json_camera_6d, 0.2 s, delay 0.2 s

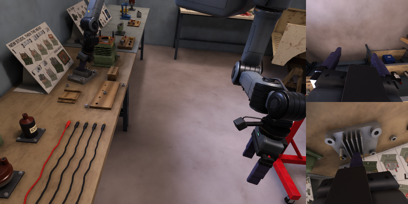R -435 -210 1312, -45 64 62, -37 50 -78, 0. L 284 184 624, -19 84 50, -25 45 -86, 94. Base. Camera 673, 8 -82 -57
{"right": {"position": [-0.435, -0.210, 1.312], "rotation": [0.811, 0.586, -0.007, -0.370, 0.503, -0.781], "gripper": 0.000}, "left": {"position": [0.284, 0.184, 0.624], "rotation": [0.949, 0.291, -0.121, -0.249, 0.454, -0.856], "gripper": 0.094}, "base": [0.000, 0.000, 0.000]}

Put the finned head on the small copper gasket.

{"right": {"position": [-0.434, -0.209, 1.312], "rotation": [0.810, 0.586, -0.007, -0.370, 0.502, -0.782], "gripper": 0.009}, "left": {"position": [0.285, 0.184, 0.622], "rotation": [0.949, 0.290, -0.122, -0.249, 0.454, -0.856], "gripper": 0.094}, "base": [0.000, 0.000, 0.000]}
